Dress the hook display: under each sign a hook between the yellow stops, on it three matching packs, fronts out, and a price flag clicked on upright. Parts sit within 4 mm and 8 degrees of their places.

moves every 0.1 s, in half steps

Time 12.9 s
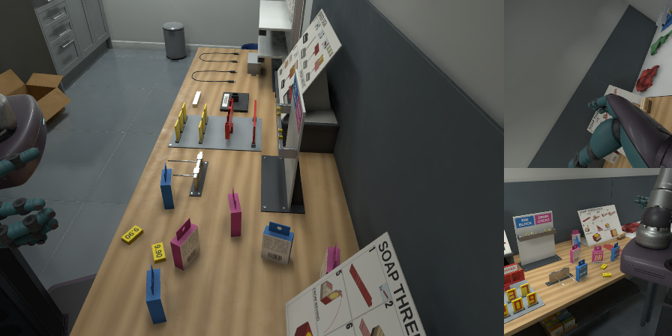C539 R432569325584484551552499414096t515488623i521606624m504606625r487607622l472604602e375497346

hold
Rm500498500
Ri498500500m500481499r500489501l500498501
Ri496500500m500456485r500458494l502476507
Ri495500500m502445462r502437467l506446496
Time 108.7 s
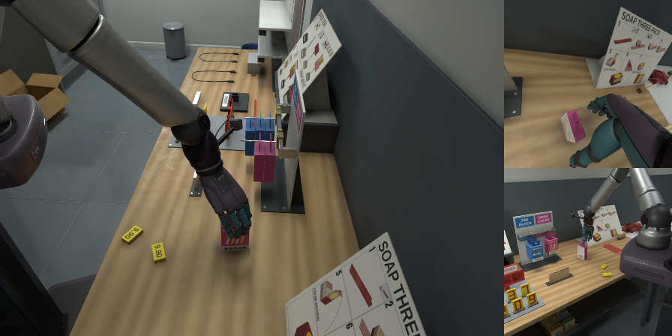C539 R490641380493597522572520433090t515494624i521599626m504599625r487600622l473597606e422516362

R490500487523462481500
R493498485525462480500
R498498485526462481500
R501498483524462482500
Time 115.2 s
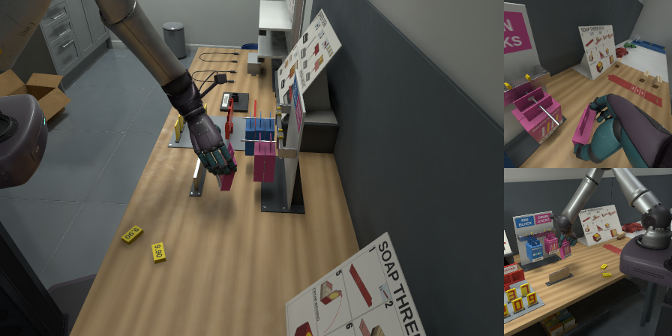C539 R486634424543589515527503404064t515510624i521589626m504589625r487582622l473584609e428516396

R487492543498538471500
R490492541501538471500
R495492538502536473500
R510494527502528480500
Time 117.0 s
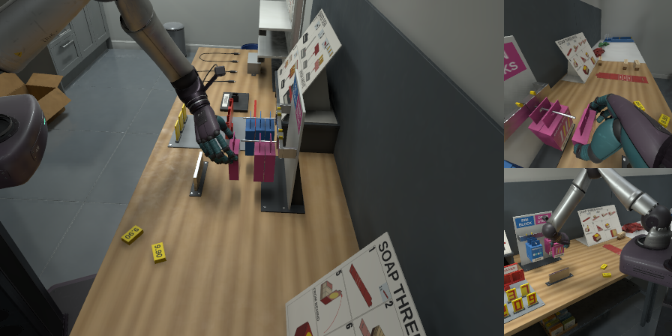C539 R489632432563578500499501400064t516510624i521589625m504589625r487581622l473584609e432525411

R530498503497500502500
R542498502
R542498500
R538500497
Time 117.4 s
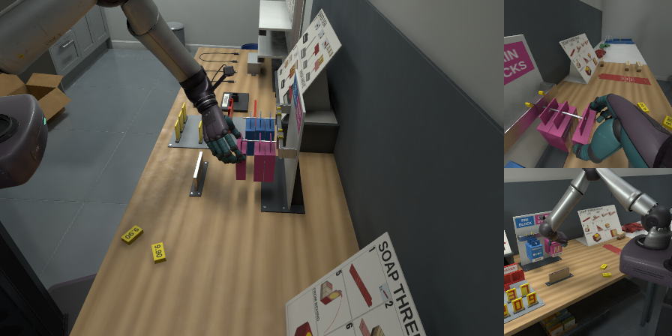C539 R495632433562578499499499400064t516510624i521589625m504589625r487581622l473584609e433527412

R531502497
R520502497
hold
hold
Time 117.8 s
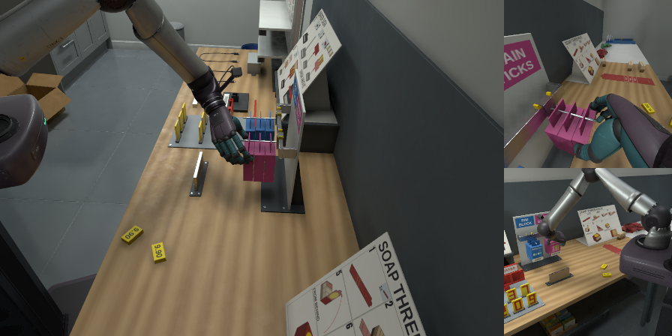C539 R499633433562578499499499400064t516510624i521589625m504589625r487581622l473584609e434529412

hold
Rt501516498i500490500m500493499r500501500
R499500498t500505500i500497500m500498500r500501500
Rt500499500i500501500m500501500l500501500
Rt500497500i500503500m500503500r500503500l500503500
Rt500496500i500505500m500505500r500505500l501503500
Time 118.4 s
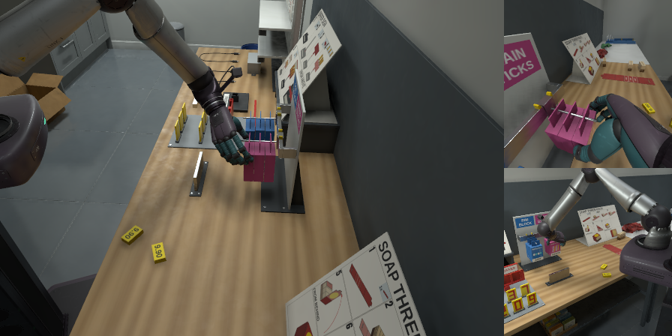C539 R499633433562578499499499400068t516507624i521591625m504591625r487583622l473586609e434529412

Rt500488500i500509500m500510500r500514500l500512497
Rt500490500i500505500m500506500r500512500
Rt499494500i500501500m500501500l499507498
R494498499i500498500
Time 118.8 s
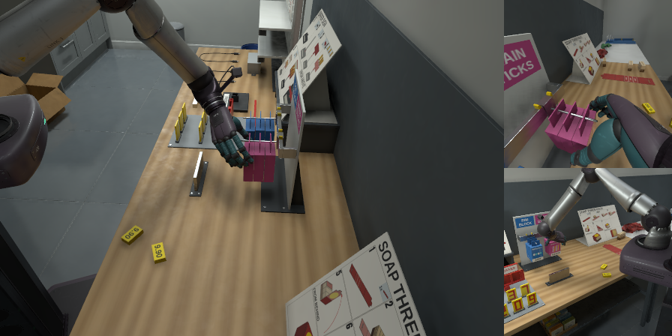C539 R499633433562578499499499400086t515497624i521597625m504598625r487596622l472597606e434529412

R474498495m500498500
R447498490501498502500t500504500i500494500m500495500r500496500l500496502
R420504477499496506500
R406512459497494511500t500504500i500494500m500495500r500496500l500496502
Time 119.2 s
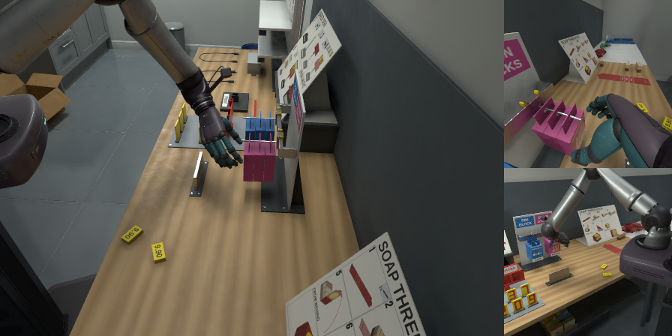C539 R490633431561579499500499400076t515501625i521591625m504593625r487593622l472594608e432526411

R410524434495490519500t500504500i500496500m500495500r500496500l500496502
R421534415495486526500t500504500r500496500
R430538402496484531500t500504500
R433542400495482534500i500498500
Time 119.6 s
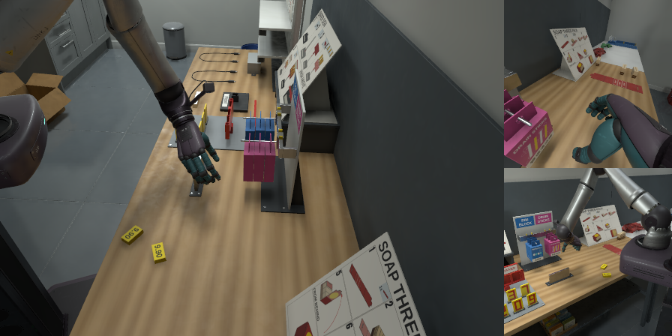C539 R476640417549587502509497400068t515505625i521588625m504588625r487589622l472589609e431521404

R433542400495482534500t500509500i500494500m500497499e502488435
R433544400495482534500t500501500i500500501m500499500
R433542400495482534500i500502500
R433542400494482532500
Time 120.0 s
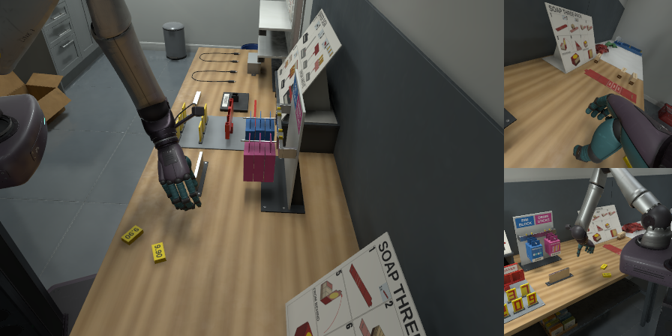C539 R464648400530595503521497402065t515507625i521587626m504587625r487589622l472589609e431519394

R433542400492482533500m500501500
R432544401494482532500
R436542404494484532500
R440540410495484529500
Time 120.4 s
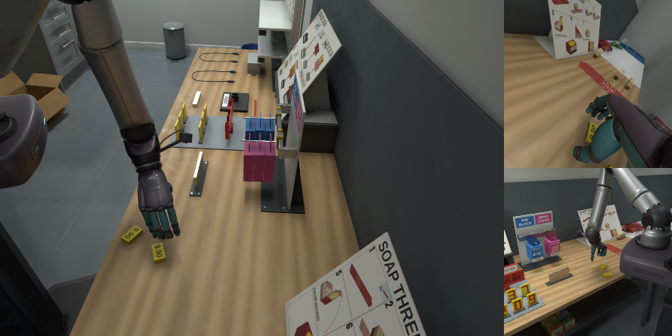C539 R452655383511599502531498405066t515507625i521588625m504588625r487589622l472589609e432520385

R451532429496488524500
R464522449497490518500
R477512470
R487506482499498506500
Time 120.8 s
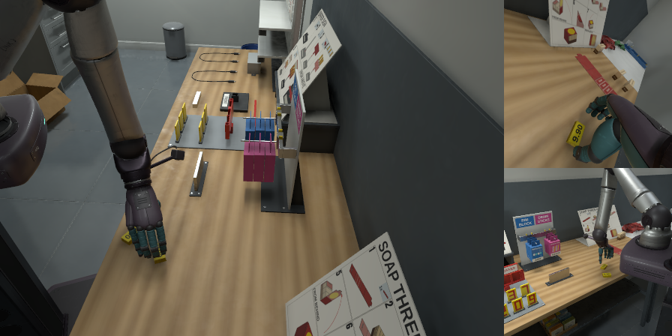C539 R446659375501600501537500407066t515507625i521588625m504588625r487589622l472589609e432522380

hold
R498502497498500501500
R499500498
hold
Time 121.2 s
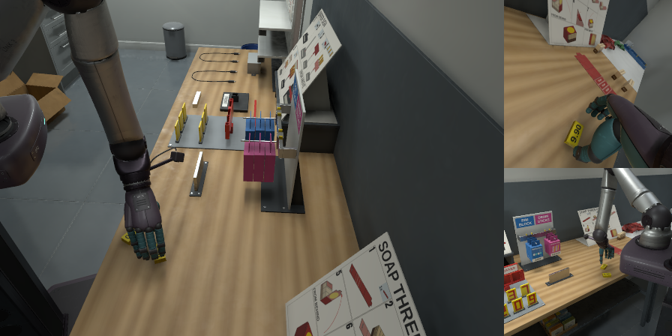C539 R446660374500600500536500407066t515507625i521588625m504588625r487589622l472589609e433522380

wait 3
R498500501
hold
hold
R497516502t500502500i500498500m500499500r500497500l500499500e510518494
R497532502t500511500i500493501m500497500
R497546502t500504500i500497500m500499500
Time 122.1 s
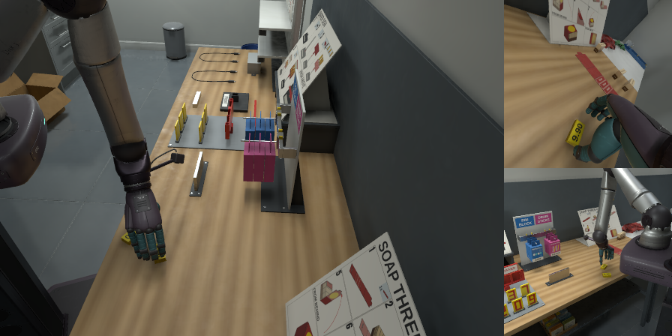C539 R446662374500600500537500407062t515509625i521585625m504587625r487587622l473585610e434525380

R498546501t501512499i500493500m500495500r500495500l499498499
R498542501t500501500i500499500m500499500
R498536501t500511499i500494500m500496500
R497522499t499495500i500501500l500501499
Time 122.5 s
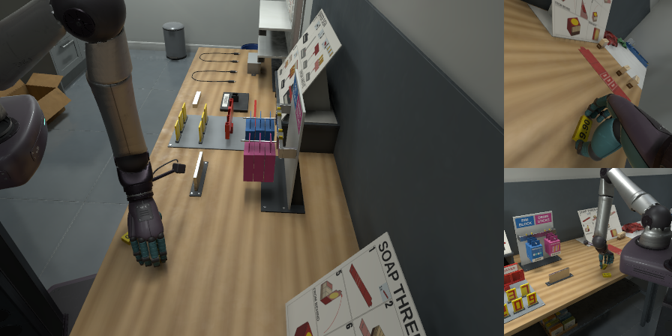C539 R446670375500600500536500407050t515517624i521580626m504584625r487582622l472583609e439533380

hold
Rt500493500
R499500498t500505500i500494500m500494500r500494500l500494500
Rt500511500i500488500m500488500r500488500l500488500
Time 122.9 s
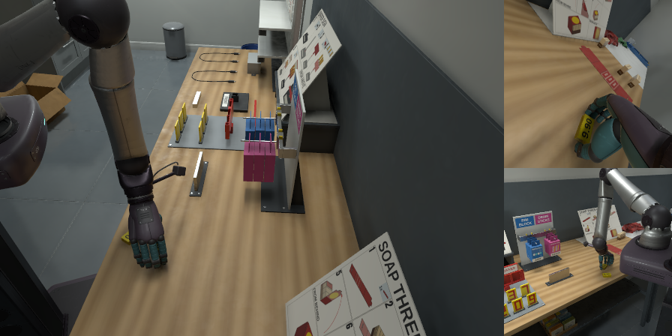C539 R446671375500600500536500407052t515513624i521580626m504581625r487580622l472582609e439534380

Rt500502500i500499500m500498500r500495500l500495500
Rt501509499i500497499m500500499r500498500l500499500
Rt502523495i500492498m500498498
Rt503532491i500484497m500492498
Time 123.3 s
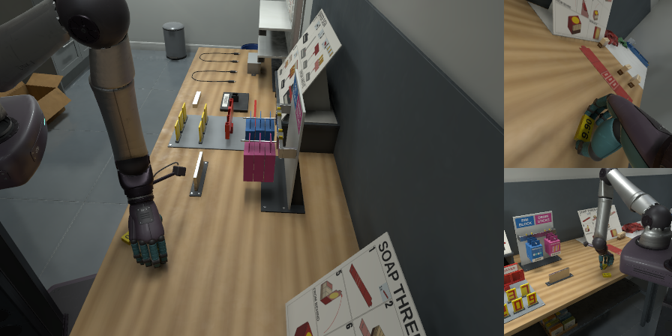C539 R446671374500600500536500407046t515518624i521578625m504579625r487574622l472576609e439534380

Rt502529492m500491498
Rt502529492i499480496m500488497r500498500l500497500
hold
hold
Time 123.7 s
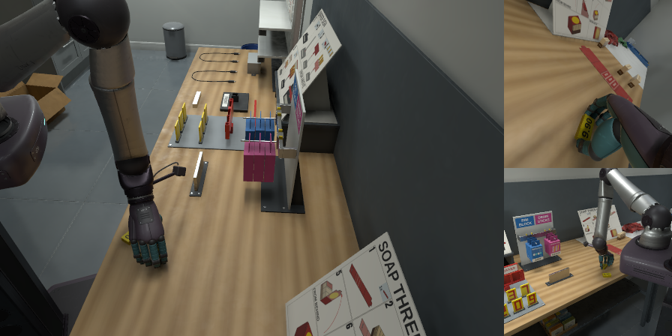C539 R446671374500600500536500407044t515519624i521578625m504579625r487573622l472574609e439534380

Rm500488498
hold
R498494501
R499470503
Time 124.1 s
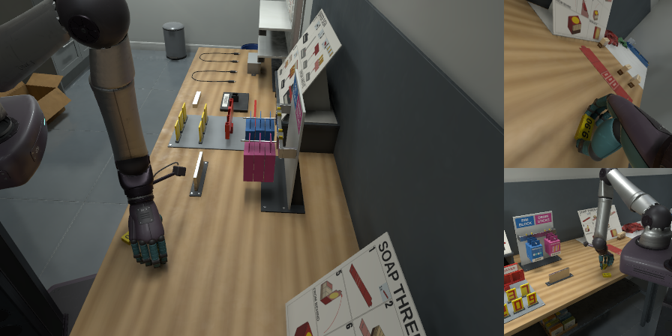C539 R446671374500600500536500407044t515519624i521578625m504579625r487572622l472573609e439534380

R501444509502500496500
R509428530504502483500
R518430555505506471500
R524442577508508460500
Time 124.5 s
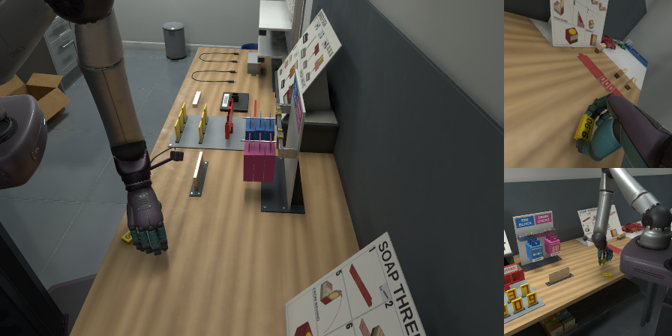C539 R447661379508600502535499406044t515519624i521578625m504579625r487572622l472573609e434525382

R528452586508508455500e499492543
R530460590508508453500
R530464590510508451500
R530464590510510451500
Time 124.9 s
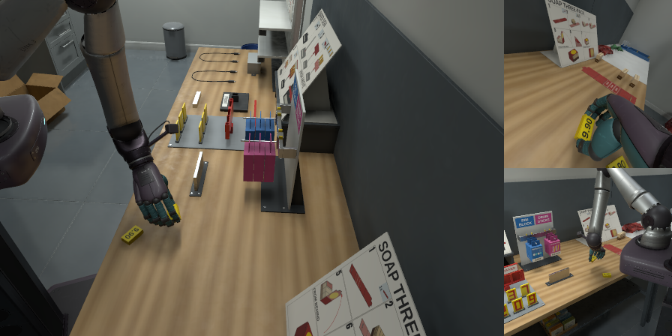C539 R454653394534594505529494405044t515519624i521578625m504579625r487572622l472573609e435525391

R531464591510510451500
R531466591510510451500
R531466591510508451500
R530466590508508453500
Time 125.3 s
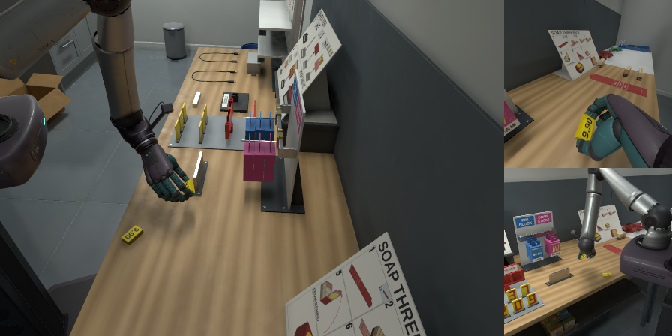C539 R460646410560580507522492403044t515519624i521578625m504579625r487572622l472573609e436529403

R530466590509508454500
R531468589509510454500
R533468590510510451500
R533468590510510451500
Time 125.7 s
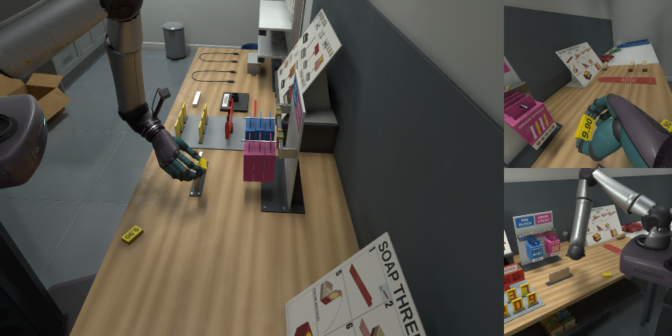C539 R467640426580560507514492401044t515519624i521578625m504579625r487572622l472573609e435535417

R533466590510508451500e490548572
R533466590508508453500e488548568
R533468588508508453500e483552572
R534468589508508453500e467544587
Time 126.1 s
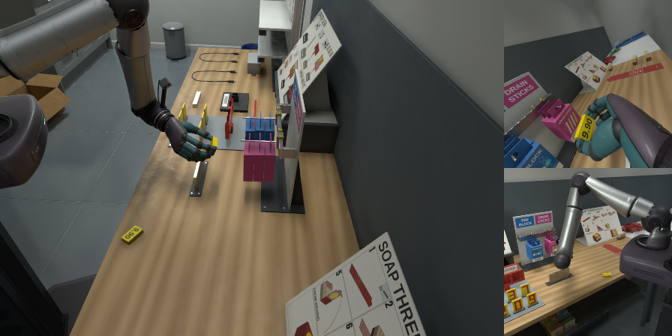C539 R474633442594535504507494400044t515519624i521578625m504579625r487572622l472573609e433543429

R536470588510508451500e451538596
R537468590511508453500e442540600
R539470582509508457500e444546589
R542476561506506468500e456538565
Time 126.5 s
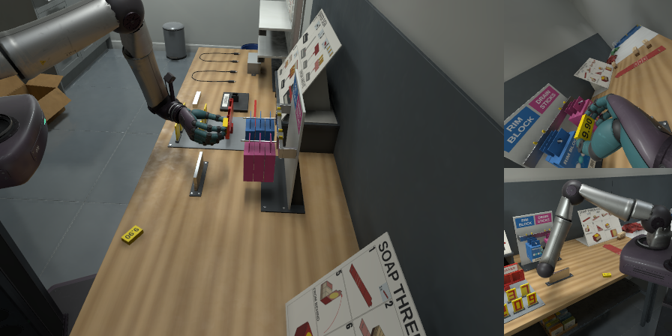C539 R480627457600508500500499400044t515519624i521578625m504579625r487572622l472573609e425550445

R542484537503504479500e474530537
R533492515
R520496506502500496500
R509498499
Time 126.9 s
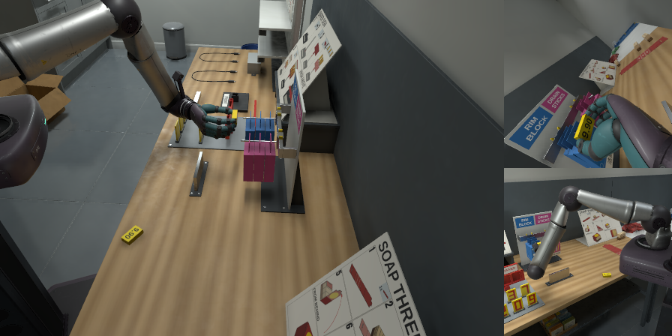C539 R487625462600498498498500400044t515519624i521578625m504579625r487572622l472573609e421554450

hold
R501498497
Rt501529492m501488497
hold
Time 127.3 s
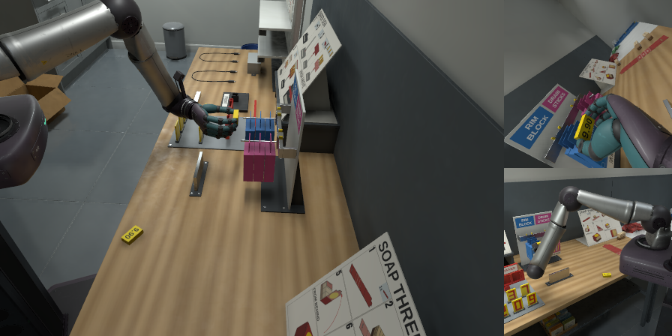C539 R487625463600498499499501400044t515519624i521578625m504579625r487572622l472573609e422554450

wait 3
R498498497
hold
R499498494
hold
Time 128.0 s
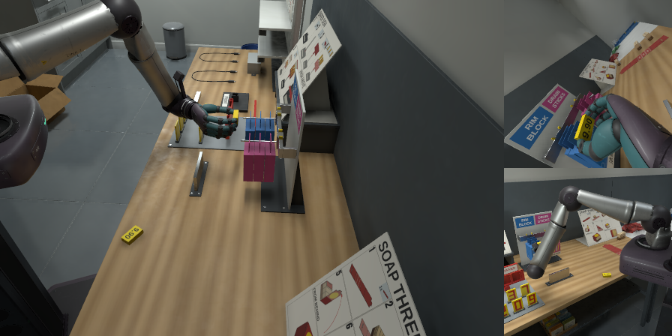C539 R487625462600498499499501400044t514519624i521578625m505579625r487572622l472573609e422554450

R500498496
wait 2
R503498498503500501500
R509498499506502501500
R515496498507502503500t503529492
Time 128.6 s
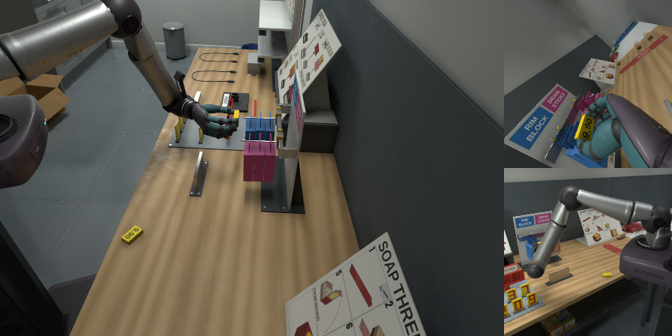C539 R488625462600499498498502400044t514519624i521578625m505579625r487572622l472573609e422553449

R515498498505502504500
R514498496
R512498497
R512498497
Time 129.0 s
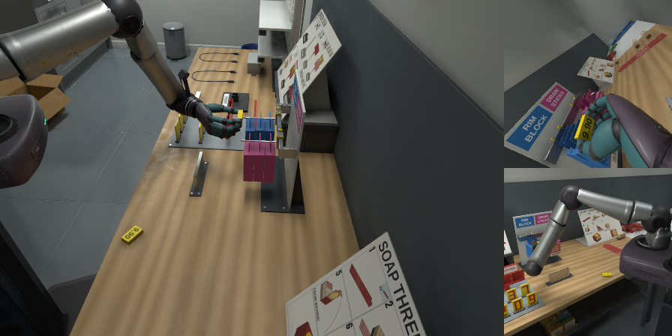C539 R491625462600500498498504400044t514519624i521578625m505579625r487572622l472573609e423553448

R513498499
R514498496
R514498496
hold
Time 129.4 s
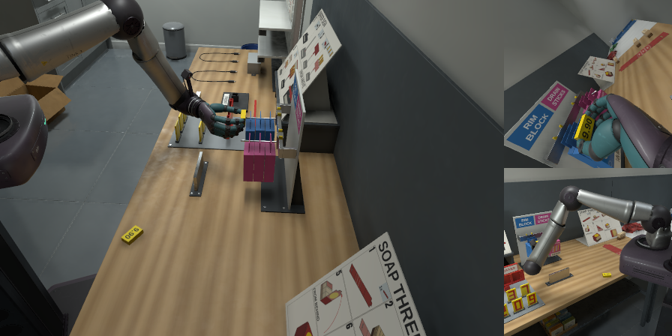C539 R493625462600500498498504400044t514519624i521578625m505579625r487572622l472573609e423554448

hold
R498498497t504530492
R491498496
hold
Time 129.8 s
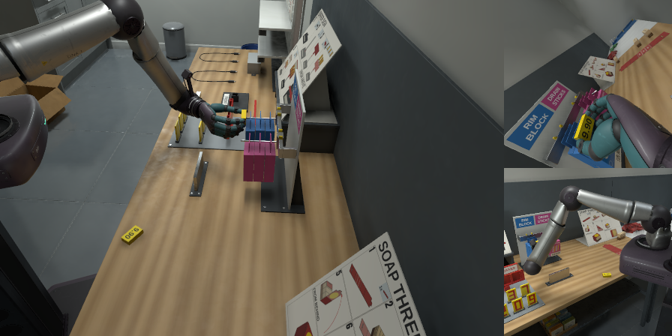C539 R493625462600500498498504400044t515519624i521577625m505578625r487572622l472573609e423554448

R491498496
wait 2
R495500496t501516497i500491499m500494499
R498500497t500499500i500499500m500499500
Rt500498500i500502500m500502500r500502500l500502500
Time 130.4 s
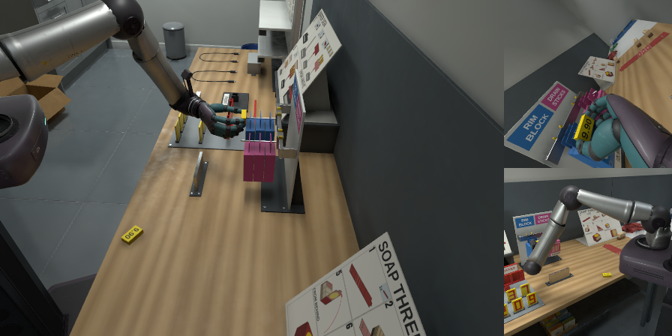C539 R493625462600500498498504400047t515516624i521578625m505579626r487572622l472573609e423553448

Rt500497500i500504500m500504500r500505500l500505500
Rt500490500i500510500m500510500r500513500l500514500
Ri500507500m500506500
R499498498502500499500t501493500i500502500m499502500
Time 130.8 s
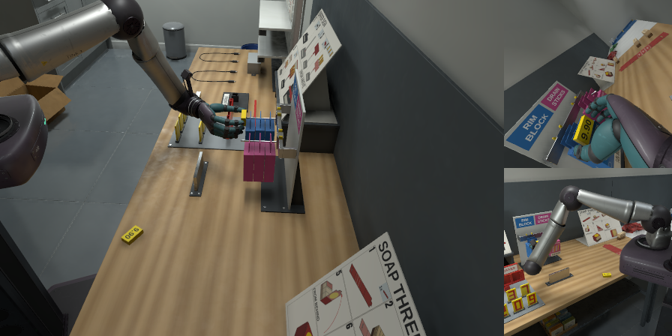C539 R493625462600500498498504400064t515507625i521586626m505587626r487584622l472587609e423554448

Rt501500500
Rt500502500
R493498497
R470500497
R444502493500500504500t500498500i500503500m500502500r500503500l500502500
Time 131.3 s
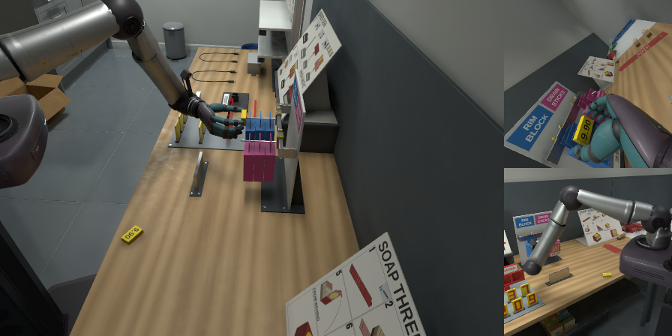C539 R492625462600500498498504400062t515508625i521585626m504585626r487585622l472588609e423553448

R423508475504504514500
R418514452507506526500
R426522433510510536500
R434526423512510542500t500499500
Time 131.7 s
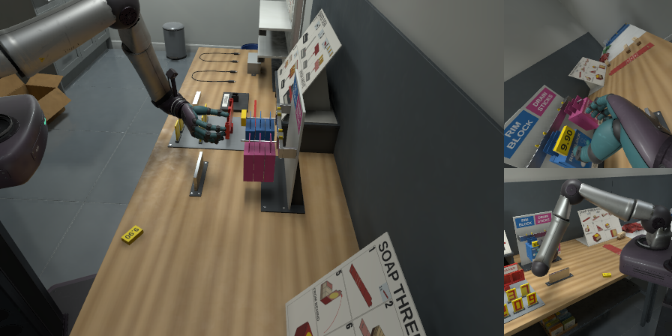C539 R480627458599510496495506400066t515507625i521587626m504587626r487588622l472590609e423546445

R440528422512512546500
R442526421512512546500
R442528421512512546500
R443528420511512545500
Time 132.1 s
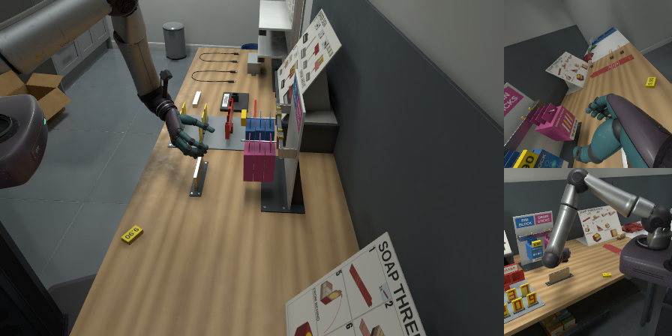C539 R468634443592539491485511402067t515506625i521588626m504587626r487588622l472590609e427537434

R443528420512512546500
R443528420512512546500
R443528420512512546500
R443530420511512545500
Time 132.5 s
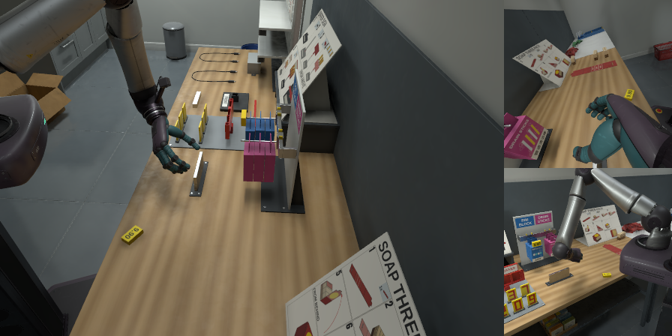C539 R458640429577563489475513404067t515506625i521588626m504587626r487588622l472590609e431530421

R444530422511512545500
R446530421511512545500
R446530421512510546500
R447530418512510546500
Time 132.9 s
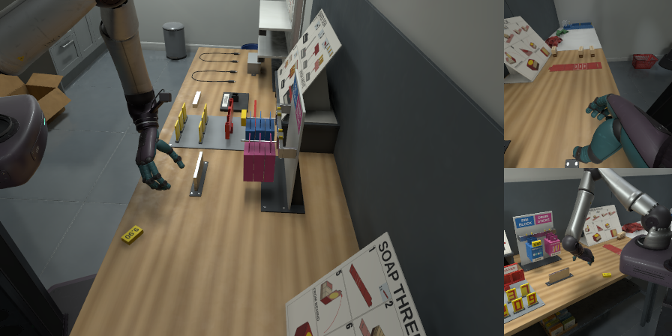C539 R448646416557582489466511407067t515506625i521588626m504587626r487588622l472590609e433526407

R445530419514510545500
R446532421514512545500
R446534421511512545500
R446534421511512545500e511518399
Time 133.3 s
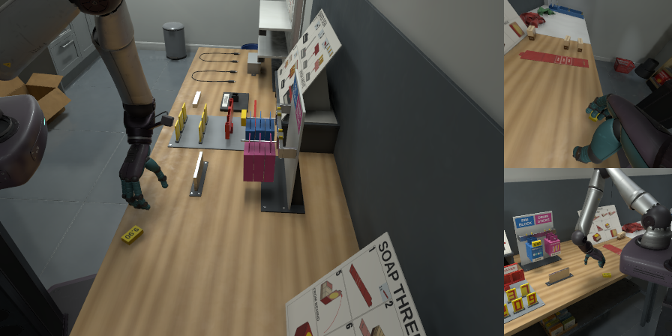C539 R437652403532594493457508410067t515506625i521588626m504587626r487588622l472590609e435526391

R449532421511510545500
R451530425512510542500
R459526438509508534500
R470518455506506525500
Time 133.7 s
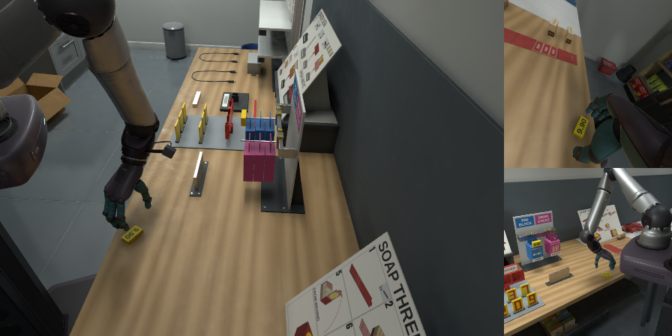C539 R429658391510599498451503413067t515506625i521588626m504587626r487588622l472590609e436530375

R482510476504504514500
R489506486501502509500
hold
hold
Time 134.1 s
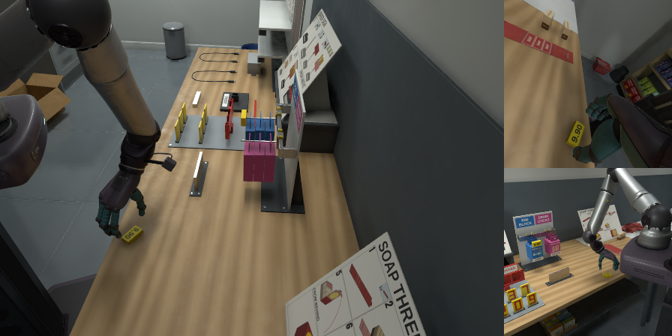C539 R425660387500600500449500414067t515506625i521588626m504587626r487588622l472590609e436531371

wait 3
R498500501
hold
hold
R499516503t500503500i500499500m500499500r500498500l501498500
R499532503t501513499i500494500m500496499
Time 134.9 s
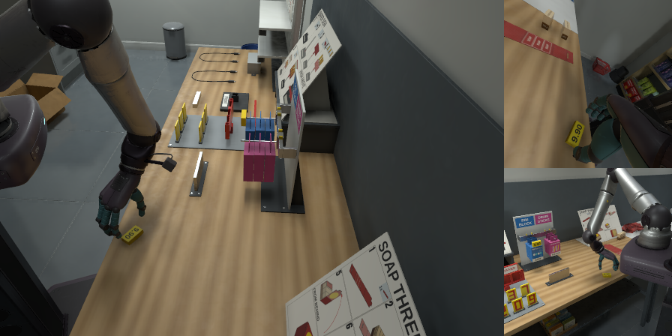C539 R425660387500600500449500414067t515506625i521588626m504587626r487588622l472590609e436532371

R498546504t500505500i500498500m500498499l500499500
R497546502t501514499i500492500m500494499r500495500l500496500
R498542501t500502500i500498500m500499500
R497534499t500510499i500494499m500497500
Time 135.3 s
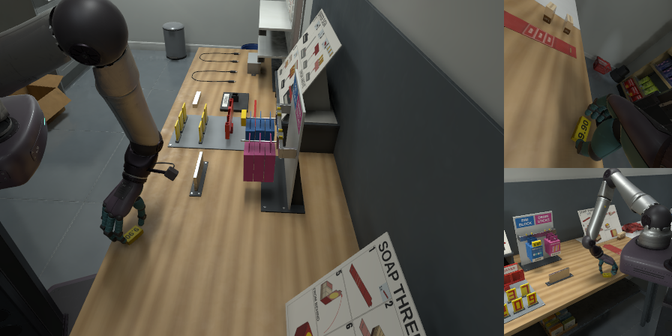C539 R426668388500600500449500414047t516519624i521580626m504582625r487583622l473584609e440539373

R499522498t499493501i500501500m500499501
Rt499493500
R499504498t500492500
R497500499t500505500i500494500m500494500r500494500l500495500
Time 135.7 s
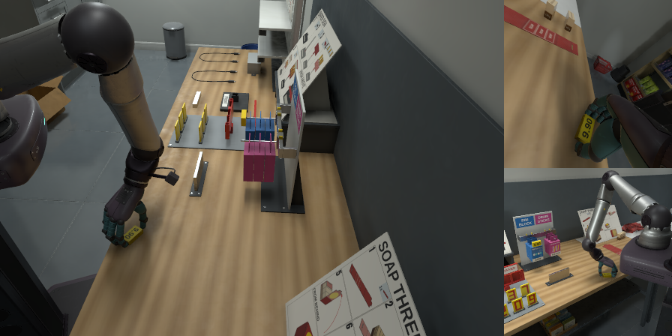C539 R426671387500600500449500414054t515512624i521582626m504581626r487582622l473583609e441542374

Rt500512500i500488500m500488500r500488500l500489500
Rt500503500i500499500m500499500r500494500l500494500
Rt501512498i500496499m500498499r500497500l500497500
Rt502525495i499490498m500496498
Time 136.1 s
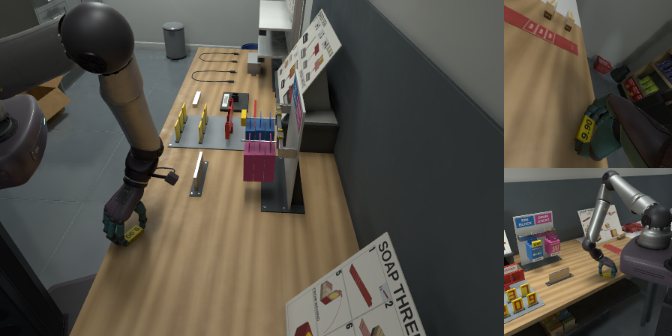C539 R425671387500600500449500414047t515516625i521578626m504578626r487574622l473575609e441542374

Rt503531492i499484497m501491498
Rt502529492m501490497
Rt502530492i500480496m501487497r500497500l500497500
Rm500487497
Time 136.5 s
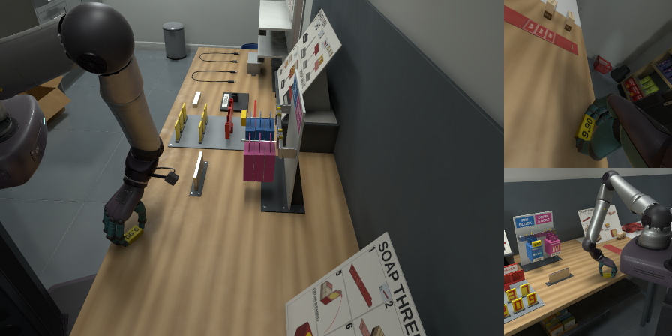C539 R425671387500600500449500414044t515519624i521578626m504578626r487573622l473575609e441542374

hold
Rt502530491
hold
R499496498
R500472500
R502448503501498497500
